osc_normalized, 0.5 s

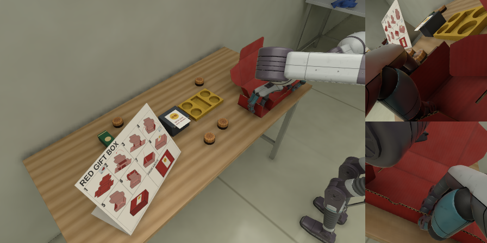R 542 -64 842, 1 27 -96, 100 0 0, 0, tips 24 48 151, 31 65 152, 7 66 151. L 606 189 812, 0 31 -95, -34 -89 -29, 29, tips 22 -35 153, 30 -85 155, 6 -84 154. Base. Camera 188 1099 1697, 52 -46 -72, -69 -72 -4

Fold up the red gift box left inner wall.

[0.021, 0.006, -0.010, -0.004, -0.010, -0.020, 1.00, 0.000, 0.000, 0.000, 0.000, 0.000, 0.000, 0.000, 0.000, 0.000, -0.001, 0.000, 0.004, 0.000, 0.000, 0.000, 0.49, 0.000, 0.006, -0.001, 0.000, 0.000, 0.000, 0.000, -0.007, -0.001, 0.000, 0.000, 0.000]
